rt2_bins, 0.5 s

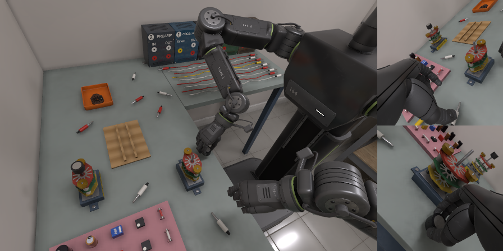R 456 -47 47, 0 0 -100, 99 17 0, 23, tips 13 21 104, 18 56 105, 3 57 106, -11 49 102, -23 51 92. L 498 171 172, -10 -23 -97, -90 43 0, 31, tips 13 -10 104, 13 -69 105, 5 -36 62, -9 -33 56, -18 -33 50. Base. Camera 738 275 619, -34 -59 -73, -91 41 9

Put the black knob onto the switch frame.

0 135 132 202 128 128 128 230 129 132 126 128 126 127 128 127 128 128 128 128 128 128 128 128 128 128 128 128 128 160 128 128 128 128 128 128 128 128 128 128 128 128 128 128 128 128 128 128
